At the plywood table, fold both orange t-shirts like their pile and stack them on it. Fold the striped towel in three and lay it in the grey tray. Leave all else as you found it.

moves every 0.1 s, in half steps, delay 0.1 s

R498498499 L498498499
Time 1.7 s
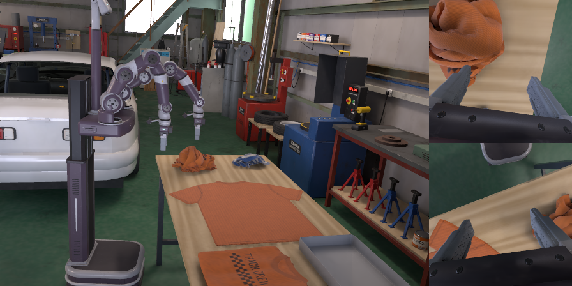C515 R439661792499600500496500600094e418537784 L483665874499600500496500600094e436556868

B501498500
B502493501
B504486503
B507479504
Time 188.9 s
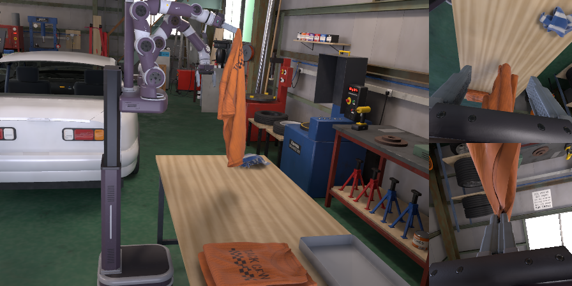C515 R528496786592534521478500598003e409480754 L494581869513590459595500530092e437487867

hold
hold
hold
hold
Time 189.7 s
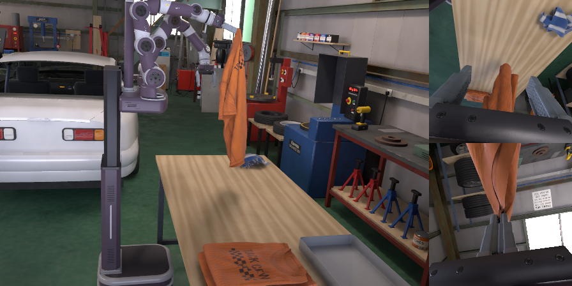C515 R528496786592534521478500598003e409480754 L494581869513590459595500530092e437487867

hold
hold
hold
hold
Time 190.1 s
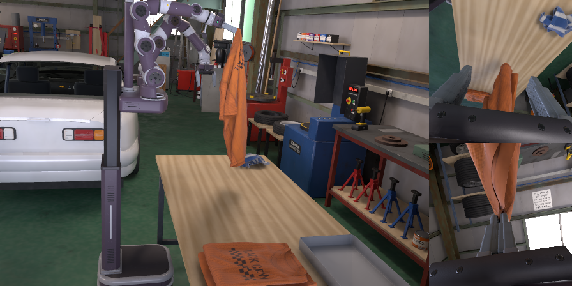C515 R528496786592534521478500598003e409480754 L494581869513590459595500530092e437487867

hold
hold
hold
hold
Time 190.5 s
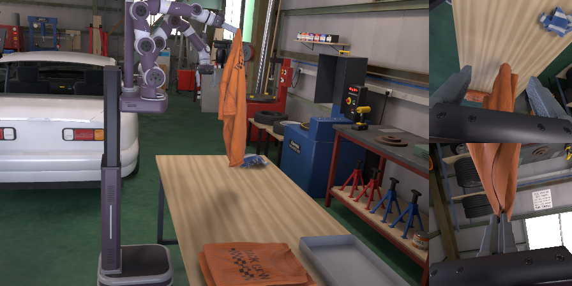C515 R528496786592534521478500598003e409480754 L494581869513590459595500530092e437487867

hold
hold
hold
hold
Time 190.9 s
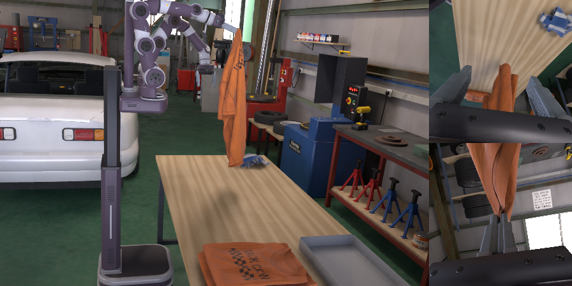C515 R528496786592534521478500598003e409480754 L494581869513590459595500530092e437487867

hold
hold
hold
hold
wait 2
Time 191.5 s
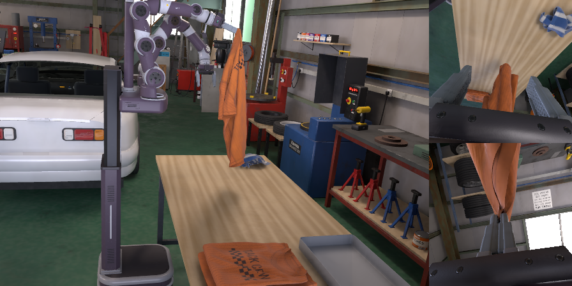C515 R528496786592534521478500598003e409480754 L494581869513590459595500530092e437487867

hold
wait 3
R508500500501500502500 L506498492499492498500
R521504502 L513498486497484497500
R533506505499500502500 L519496480493478496500
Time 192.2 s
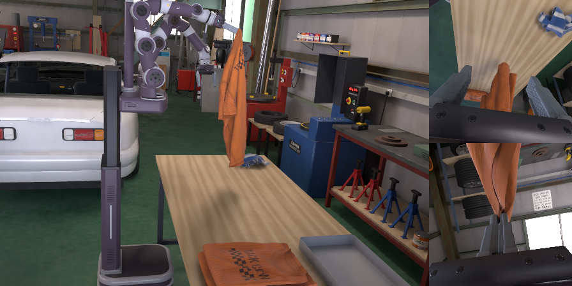C515 R529496786591535521478499598003e409480754 L495581868516590460594499534092e436486867

R537510506499500504500 L524494474493472496500
R537512504499500504500 L527494469493470496500
R534512503499500502500 L523494466490470495500
R532512503499500502500 L520492463492472494500
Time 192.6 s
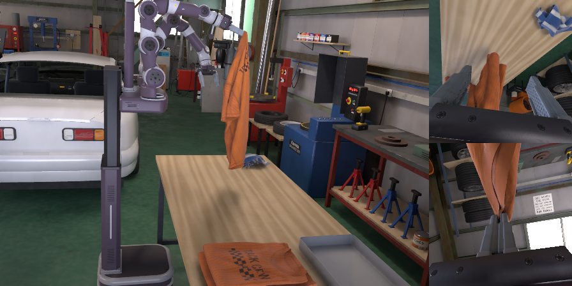C515 R538499788590538520478500598003e418478757 L500580862527587459585499553092e435486865

R528514502499500504500 L518492461492472494500
R523516502499500504500 L517492460492470494500
R521518500499500504500 L515492458491472492500
R518518499499500502500 L513490452491478490500
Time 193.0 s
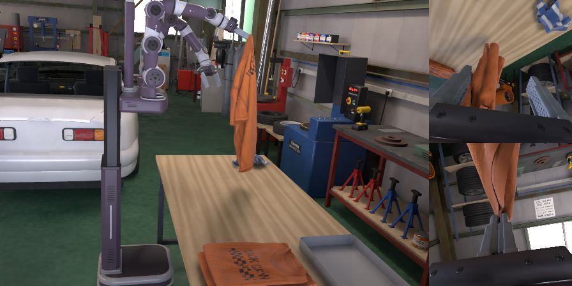C515 R545503789588542520478500598003e425478759 L505579854539583461571499570092e433485861

R515520500499500504500 L513490451490482488500
R515522500499500504500 L512488447490486486500
R515524500499500504500 L513486444489486484500
R512528499499500504500 L514486440489486484500
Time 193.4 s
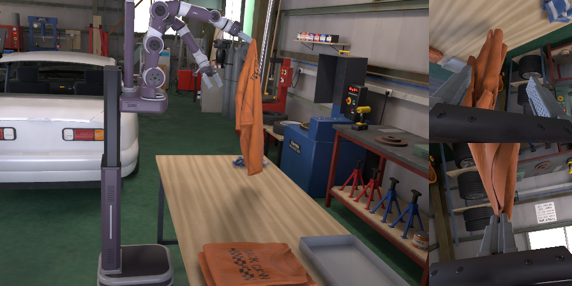C515 R549508789587546520478500598003e431478760 L509577842552576462561499580092e430484856

R510528499499500504500 L513486438489488484500
R510532499499500504500 L512484434491488484500
R508534498499500504500 L511482430491488484500e487508477
R505536496497500505500 L510482426490488486500
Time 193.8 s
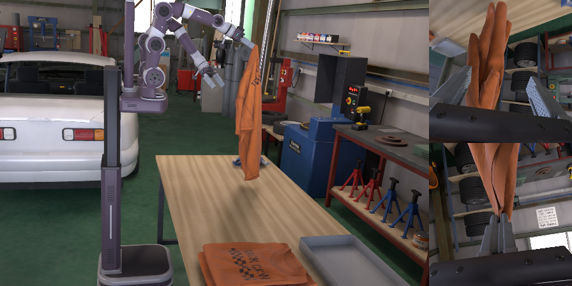C515 R552515788585549519478500598003e435478761 L512574828564567463552498586092e426486852

R505534496497500505500 L510482428490488486500
R501528498499500504500 L507484440492490488500
R498520499 L502488456495492491500
R496510499 L499492475496496495500
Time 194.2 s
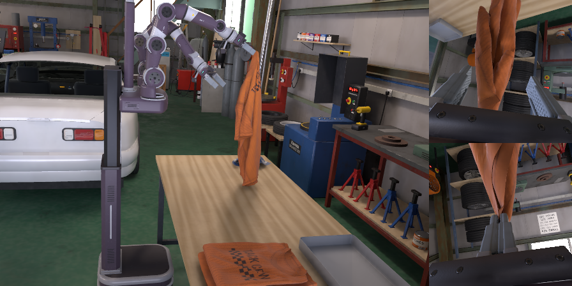C515 R554523788583553519478500598003e439479762 L515572814573559466543499590092e423490847

hold
L498498501499502498500
L498498501
R498496501500500500500
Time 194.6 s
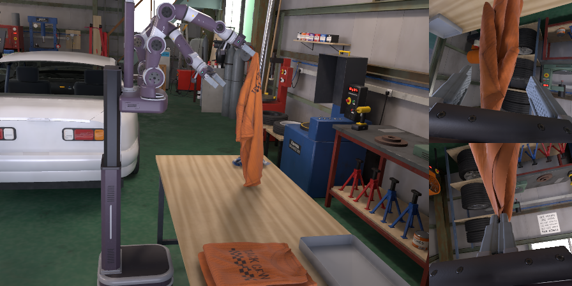C515 R553524788583553519478500598003e439479762 L515571812574558465543500590092e421492847

hold
hold
L496498501
hold
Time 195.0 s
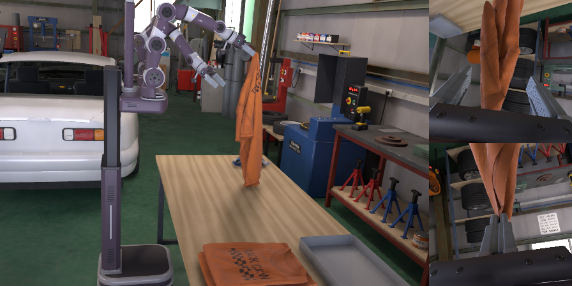C515 R553523787583553519478500598003e439479762 L515571812574558465543500590092e421492847

hold
hold
hold
hold
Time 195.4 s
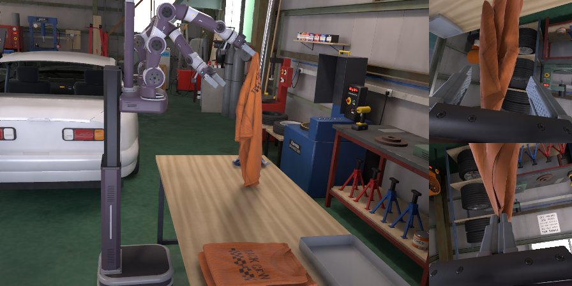C515 R553523788583553519478500598003e439479762 L515571812574558465543500590092e421491847

hold
hold
hold
hold
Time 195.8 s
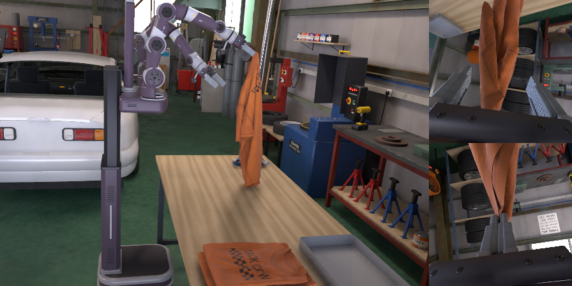C515 R553523787583553519478500598003e439479762 L515571812574558465543500590092e421491847

hold
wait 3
L494504495499500504500
L488514487499500511500
L483524478501500518500
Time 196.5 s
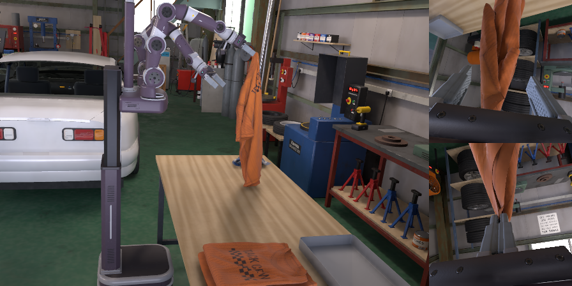C515 R553523788583553519478500598003e439479762 L514571812573559465543500590092e422491847

L478532473503498524500
L476540474504494528500e525496480
Re500500500 L478542475508490529500e532496474
Re498502501 L482540480512486526500e537494469
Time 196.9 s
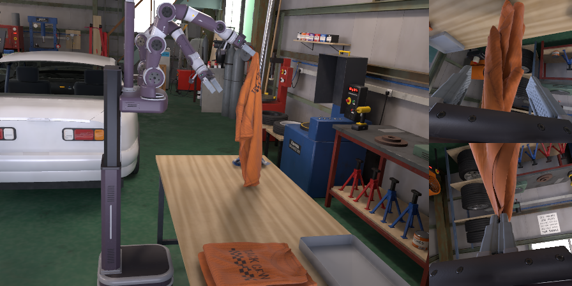C515 R553523787583553519478500598003e439479762 L510580806561573469539506592092e426490844

Re498504501 L489534484516482518500e535498463
L504524486517476508500e532502459
Re500498500 L518510484515474496500e531504456
R496498501e500502500 L529496479510474485500e528506454
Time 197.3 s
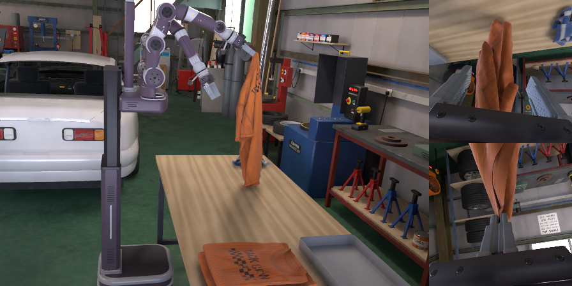C515 R554523787583553519478500598003e439479762 L510587802556582488524498597092e434490836

Re500504500 L535486469505478476500e522512454
Re500504500 L536476458500482471500e516512456
L534472451493488469500e511514459
Re500502500 L527472450489492470500e509512466
